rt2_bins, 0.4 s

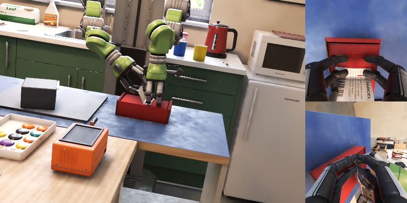R 497 140 82, 14 80 -58, 10 57 82, 0, tips 19 -4 146, 18 9 146, -18 8 146, -18 -5 147. L 560 192 52, 3 8 -100, 100 -1 3, 34, tips 18 25 130, 18 -25 130, -18 -25 129, -18 24 129. Base. Camera 1843 275 452, -95 -7 -29, -11 98 14

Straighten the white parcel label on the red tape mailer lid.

0 128 128 128 128 128 128 255 128 128 128 128 128 128 128 128 128 128 128 128 128 128 126 128 128 128 187 128 128 128 128 128 128 128 128 129 128 128 129 128 128 128
